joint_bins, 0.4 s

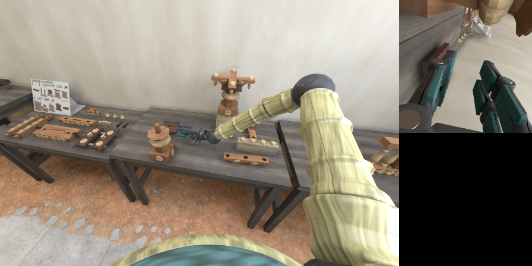R joints 104 31 36 98 -72 36 84, 868 -36 117, 61 77 -20, 13 15 98, 36. Torso joints 653. Base. Head -11 41. Camera 133 -16 737, 74 -14 -66, -19 -98 0

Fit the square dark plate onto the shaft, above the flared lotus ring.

109 110 131 102 185 141 97 81 128 128 128 128 128 128
